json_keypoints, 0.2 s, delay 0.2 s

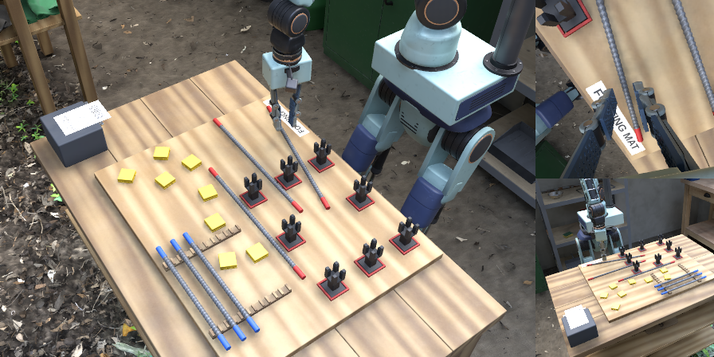R 367 -101 921, 0 0 -100, 97 -24 0, 27. Base. Camera 1027 765 1893, -39 -55 -73, -82 57 0
{"arm": {"points": [366.6, -101.2, 1041.2, 343.9, -95.5, 921.2, 389.6, -106.9, 921.3]}, "base": [0.0, 0.0, 0.000]}

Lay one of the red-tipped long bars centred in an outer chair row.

{"arm": {"points": [366.7, -100.8, 1026.1, 344.1, -95.2, 906.1, 389.7, -106.7, 906.2]}}
